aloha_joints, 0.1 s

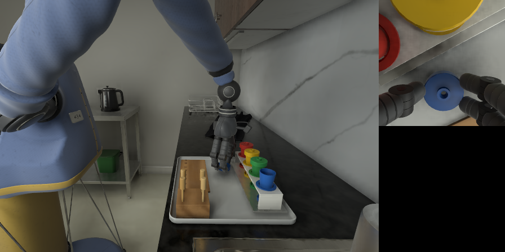R joints 127 33 -127 112 -65 22 -68, 720 -189 901, 0 0 -100, -61 -79 0, 40, tips 0 -31 176, 15 30 178, -15 32 177. Torso joints 529. Base. Camera 525 -839 1219, 9 96 -26, 100 -9 1
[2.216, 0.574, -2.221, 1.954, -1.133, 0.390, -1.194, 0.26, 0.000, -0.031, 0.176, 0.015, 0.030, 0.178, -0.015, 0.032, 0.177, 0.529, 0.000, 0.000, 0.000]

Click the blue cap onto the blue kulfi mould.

[2.270, 0.586, -2.207, 1.929, -1.180, 0.456, -1.149, 0.17, 0.000, -0.022, 0.174, 0.015, 0.022, 0.176, -0.015, 0.027, 0.176, 0.530, 0.000, 0.000, 0.000]
